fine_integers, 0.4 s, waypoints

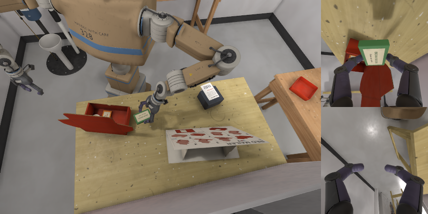R 390 -322 133, 17 0 -98, 0 100 0, 45, tips 0 -31 130, 0 30 130. L 317 292 140, 35 -36 -87, 72 70 0, 52, tips 0 35 146, 0 -34 146. Base. Camera 560 433 889, -40 -9 -91, -32 95 5
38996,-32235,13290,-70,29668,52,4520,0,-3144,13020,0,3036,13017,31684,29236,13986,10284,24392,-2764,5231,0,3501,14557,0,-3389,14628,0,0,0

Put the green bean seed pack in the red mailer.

38989,-32364,13246,-72,29672,70,4572,0,-3145,13011,0,3094,12982,35925,14664,12144,16353,21426,-4392,3745,0,2447,14358,0,-1867,14331,1,6,1
